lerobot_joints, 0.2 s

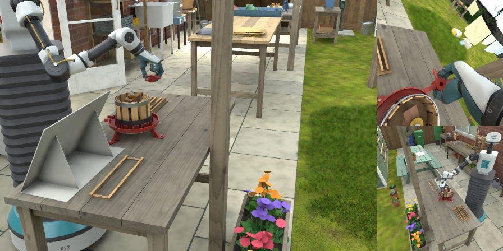R joints 13 37 106 34 -79 9, 492 -399 1021, 0 0 -100, 100 1 0, 27, tips 15 24 124, 24 67 126, 6 66 126, -10 43 56, -22 42 51. Torso joints 461. Base. Camera 47 -2016 1509, 33 86 -40, 93 -36 -1
{"j1.pos": 12.5, "j2.pos": 37.3, "j3.pos": 106.2, "j4.pos": 34.0, "j5.pos": -78.5, "j6.pos": 9.5, "grip.pos": 28, "thumb_x.pos": 15.2, "thumb_y.pos": 24.2, "thumb_z.pos": 124.2, "index_x.pos": 23.7, "index_y.pos": 66.8, "index_z.pos": 125.6, "middle_x.pos": 6.2, "middle_y.pos": 65.9, "middle_z.pos": 125.7, "ring_x.pos": -9.7, "ring_y.pos": 42.6, "ring_z.pos": 55.7, "little_x.pos": -22.0, "little_y.pos": 41.9, "little_z.pos": 50.9, "t1.pos": 460.9, "forward.pos": 0.0, "left.pos": 0.0, "turn_left.pos": 0.0}

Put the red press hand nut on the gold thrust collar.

{"j1.pos": 12.7, "j2.pos": 37.1, "j3.pos": 106.1, "j4.pos": 33.9, "j5.pos": -78.7, "j6.pos": 9.3, "grip.pos": 13, "thumb_x.pos": 16.0, "thumb_y.pos": 34.2, "thumb_z.pos": 122.1, "index_x.pos": 23.3, "index_y.pos": 63.4, "index_z.pos": 124.3, "middle_x.pos": 6.5, "middle_y.pos": 60.8, "middle_z.pos": 124.2, "ring_x.pos": -9.8, "ring_y.pos": 42.8, "ring_z.pos": 55.4, "little_x.pos": -21.5, "little_y.pos": 41.6, "little_z.pos": 51.3, "t1.pos": 460.9, "forward.pos": -26.9, "left.pos": 1.5, "turn_left.pos": -4.8}
